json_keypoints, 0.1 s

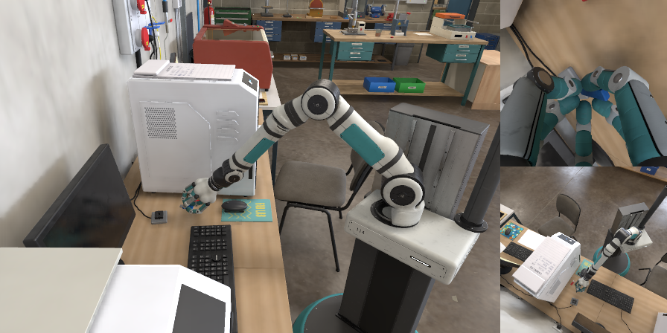R 378 -653 57, 38 -60 -70, 69 69 -22, 17, tips 0 -16 143, 15 -10 144, 8 18 145, -8 11 142, -12 -4 142. Camera 1026 278 859, -64 -60 -49, -69 72 2
{"arm": {"points": [332.3, -580.9, 141.8, 364.9, -666.0, 61.5, 390.4, -640.6, 53.4], "thumb": [0.0, -15.8, 143.3], "index": [14.7, -10.3, 144.3], "middle": [7.7, 18.2, 144.5], "ring": [-7.9, 11.2, 142.1], "little": [-11.7, -4.2, 142.1]}}

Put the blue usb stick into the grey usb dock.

{"arm": {"points": [332.9, -581.6, 142.0, 370.7, -661.3, 59.9, 386.1, -646.5, 55.5], "thumb": [0.0, -15.7, 143.3], "index": [11.1, -3.6, 142.0], "middle": [8.3, 10.4, 141.8], "ring": [-7.8, 10.9, 141.8], "little": [-11.3, -4.2, 141.9]}}
